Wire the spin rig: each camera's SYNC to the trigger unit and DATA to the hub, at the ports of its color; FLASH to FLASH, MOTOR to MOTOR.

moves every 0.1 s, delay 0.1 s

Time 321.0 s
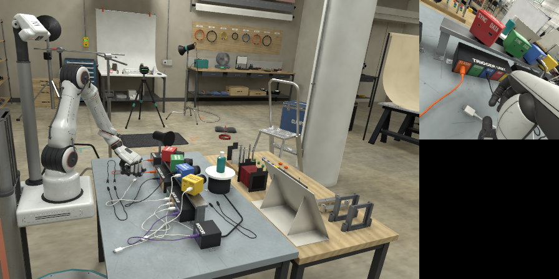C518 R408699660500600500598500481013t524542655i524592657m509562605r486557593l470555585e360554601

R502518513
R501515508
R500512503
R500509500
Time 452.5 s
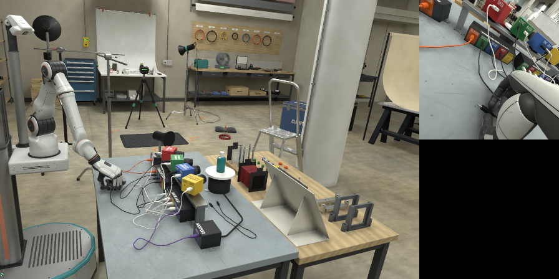C518 R386708636501600500600499509002t524549654i525584656m509561605r486557594l470556584e309556657

Ri500496501
Rt500503501i500496501
Rt500499500i500499500
Rt500501499i500499499m500500499r500500499
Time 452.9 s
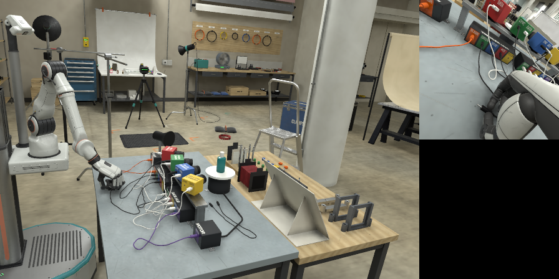C518 R386708636501600500600499509000t524551655i526580657m509561605r486557594l470556584e309556657

Rt500503498i500498498m500500496r500500496l500500496
Rm500500495l501500496
Ri501497499m500500495r500500496l501501496
Rt501503499m500500495r500500496l501501496
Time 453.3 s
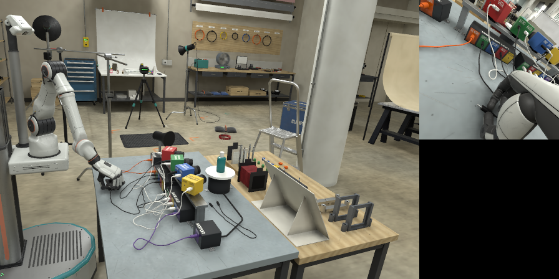C518 R385708636501600500600499509000t524552654i526580656m509562601r486557590l470556581e309556657

Rm500500496r500500496
Rm500500496r500501496l500501497
Rm500500496r500501496l500501497
R500496501t501509496i501492497m500501497r499502498l500501498
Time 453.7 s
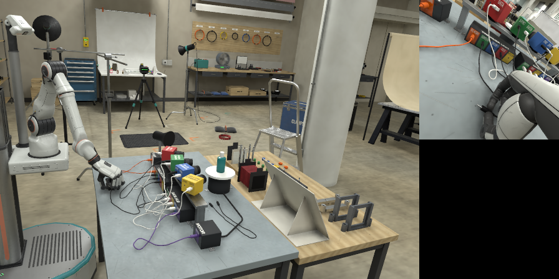C518 R385708636501600500600499509000t524552654i527579656m509562596r486557585l470557577e309556657

R500488501t503518491i503484491
R500482500t504525486i505478486m500501499r499502498l500501499
R500481500i503478486m500501498l500501498
R500486500i502477485m500501497r500501497
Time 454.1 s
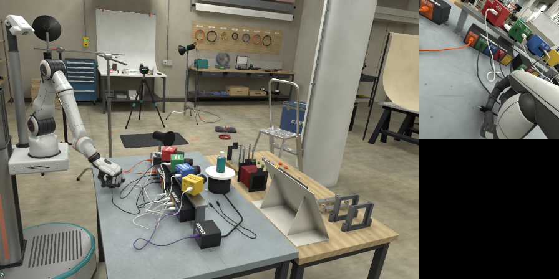C518 R385703636501600500600499509000t524554653i527579656m509563593r486559583l469558575e304553660

R500493500m500501497r500502497l500501498
hold
hold
B502496500
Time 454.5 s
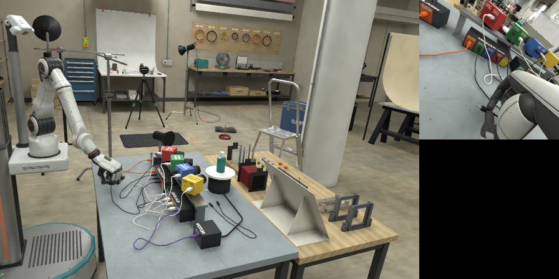C518 R385701636501600500600499509000t524554653i526579656m509564590r486561580l469560573e303553661

B507486500
R500500500 B514472500
B520460500
B524454500
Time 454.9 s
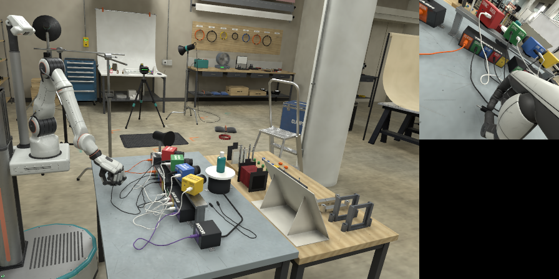C518 R392700630501600500600499509000t524554653i526579656m509564590r486561580l469560572e312553653

B524454500
B521460500
B516470500
B509483500
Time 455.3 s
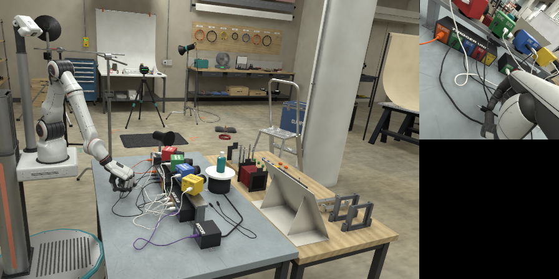C518 R409701616500600500600500509000t524554653i526579656m509564590r486561580l469560572e328553640

hold
hold
hold
hold
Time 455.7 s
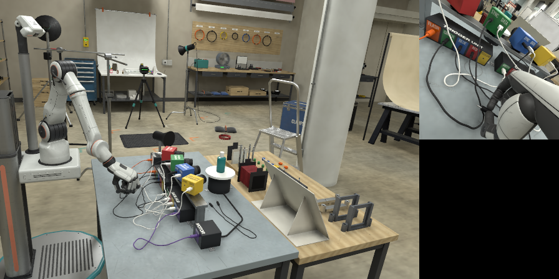C518 R410700615501600500600499509000t524554653i526579656m509564590r486561580l469560572e328553640

hold
hold
hold
R500488504500502500500
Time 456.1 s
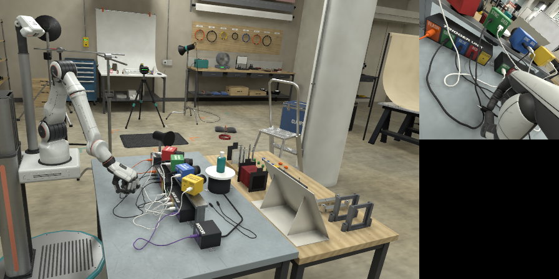C518 R411701614501600500600499509000t524554653i526579656m509564590r486561580l469560572e329553639

R500475508500505499500
R501463511500507499500
R501459513500508500500
R501459512500507500500
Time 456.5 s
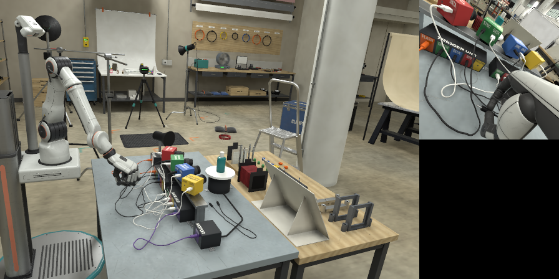C518 R411686619502600500600498499000t524554653i526579656m509564590r486561580l469560572e316548649

R501463511500507499500
R501466510500507499500
R501467511500506500500
R501466511500506500500
